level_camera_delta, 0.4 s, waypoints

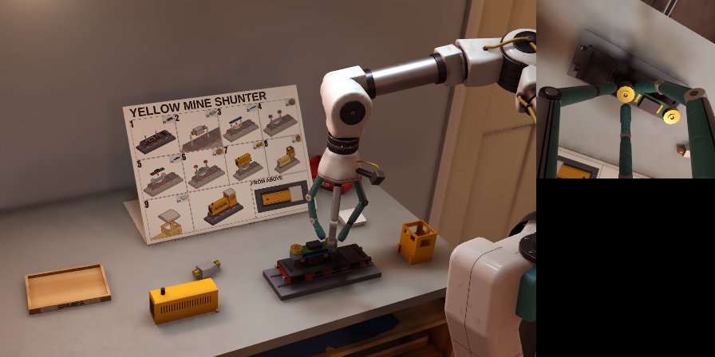R 171 784 1185, 0 100 0, -93 0 -38, 28, tips 0 -21 199, 18 10 199, -18 10 200. Camera 878, 3 48 88, 100 -5 0

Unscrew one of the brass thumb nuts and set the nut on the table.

R499500500500500500476t500518495i477487491m525486491
